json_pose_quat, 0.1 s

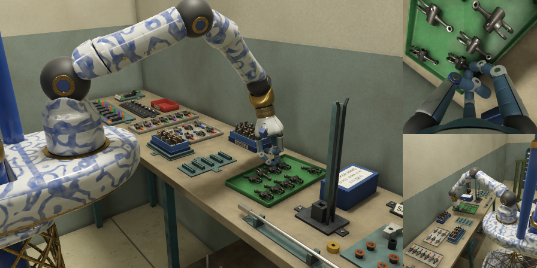R 609 -157 17, 3 -30 -95, -11 95 -30, 14, tips 0 28 101, 8 2 144, -8 3 144. Base. Camera -178 -898 539, 53 77 -37, 81 -58 -4
{"arm": {"position": [0.609, -0.157, 0.017], "rotation": [0.006, -0.057, 0.987, -0.151], "gripper": 0.014, "thumb": [0.000, 0.028, 0.101], "index": [0.008, 0.002, 0.144], "middle": [-0.008, 0.003, 0.144]}, "base": [0.000, 0.000, 0.000]}

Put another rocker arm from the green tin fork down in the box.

{"arm": {"position": [0.609, -0.158, 0.015], "rotation": [0.006, -0.057, 0.987, -0.153], "gripper": 0.000, "index": [-0.002, 0.002, 0.139], "middle": [0.002, 0.003, 0.139]}}
